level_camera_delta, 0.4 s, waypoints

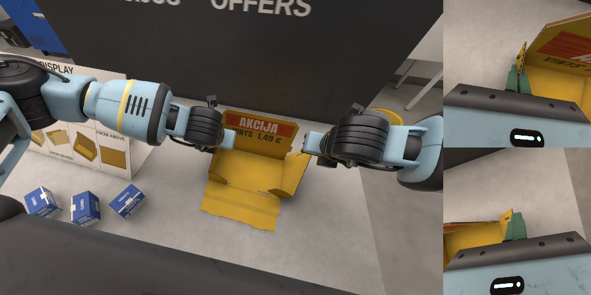R 265 409 305, 16 84 51, 95 0 -30, 0. L -6 440 367, 15 84 52, 96 1 -29, 2. Base. Head 12 52. Camera 1298, 0 79 62, 100 0 0

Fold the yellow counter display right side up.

R463494511500499502500 L503503499500501500498 B500500500
